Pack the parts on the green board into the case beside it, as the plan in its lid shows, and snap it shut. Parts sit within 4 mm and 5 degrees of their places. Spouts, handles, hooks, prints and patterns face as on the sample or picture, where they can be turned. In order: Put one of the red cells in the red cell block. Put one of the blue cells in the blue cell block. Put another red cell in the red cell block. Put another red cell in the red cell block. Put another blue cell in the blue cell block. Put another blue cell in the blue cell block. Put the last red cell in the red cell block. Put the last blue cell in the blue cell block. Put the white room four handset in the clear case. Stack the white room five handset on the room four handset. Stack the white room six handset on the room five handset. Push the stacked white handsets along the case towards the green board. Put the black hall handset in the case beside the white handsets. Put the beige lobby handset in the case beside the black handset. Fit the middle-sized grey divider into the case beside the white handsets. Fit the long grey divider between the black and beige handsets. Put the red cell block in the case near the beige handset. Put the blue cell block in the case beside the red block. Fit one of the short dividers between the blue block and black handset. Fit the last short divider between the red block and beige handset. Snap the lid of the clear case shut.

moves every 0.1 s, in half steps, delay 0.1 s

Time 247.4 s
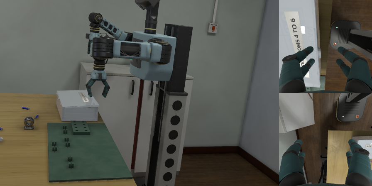C513 R432561768500600500529500404111t519434631i519566631m481566631r481434631e488540807 L453604676501600500595499532060t518538631i519462631m481462631r481538631e464534602

L502516498
L502518498
L502520498
L502522498m500499501
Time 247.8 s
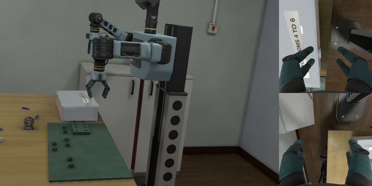C513 R432561768500600500529500404111t519434631i519566631m481566631r481434631e488539807 L453605676500600500595500532059t518538631i519463631m481463631r481538631e464534602

L502524498
L502524498i500499501
Lm500498501
L502518498i500498501
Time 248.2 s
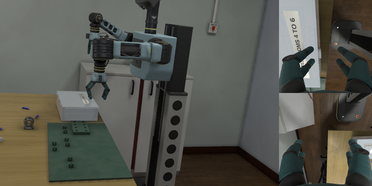C513 R433561768500600500529500404111t519434631i519566631m481566631r481434631e488539807 L453606676499600500595501532059t518538631i519463631m481463631r481538631e464535602

hold
hold
L500498498m500498501
L502474496
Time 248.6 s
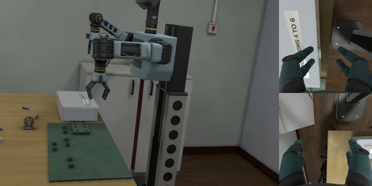C513 R433561768500600500529500404111t519434631i519566631m481566631r481434631e488539807 L454607676498600499595503532059t518538631i519463631m481463631r481538631e464535602

L502436492
L506400484
L514382468i500501500m500501500
L520384452
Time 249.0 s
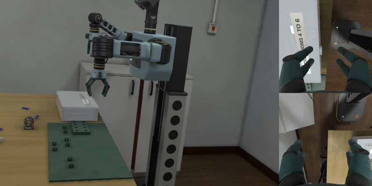C513 R432561768500600500529500404111t519434631i519566631m481566631r481434631e488540807 L453598675500600500595500532061t518538631i519461631m481461631r481538631e465530599

L520400448
L518422452e528458458
L512450468
hold
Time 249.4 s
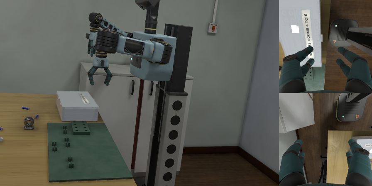C513 R432561768500600500529500404111t519434631i519566631m481566631r481434631e488539807 L456583668500600501595500532060t518538631i519462631m481462631r481538631e470523592

hold
hold
hold
hold
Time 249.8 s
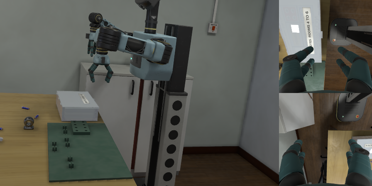C513 R432561768500600500529500404111t519434631i519566631m481566631r481434631e489539807 L457581667501600500595499532060t518538631i519462631m481462631r481538631e470523591

hold
hold
hold
hold
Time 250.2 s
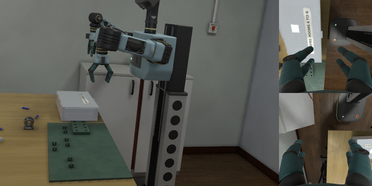C513 R432561768500600500529500404111t519434631i519566631m481566631r481434631e488539807 L457581667501600500595499532060t518538631i519462631m481462631r481538631e470522591

hold
hold
hold
hold
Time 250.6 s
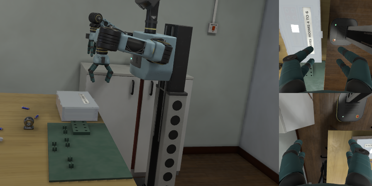C513 R432561768500600500529500404111t519434631i519566631m481566631r481434631e489539807 L457581667501600500595499532060t518538631i519462631m481462631r481538631e470522591

done
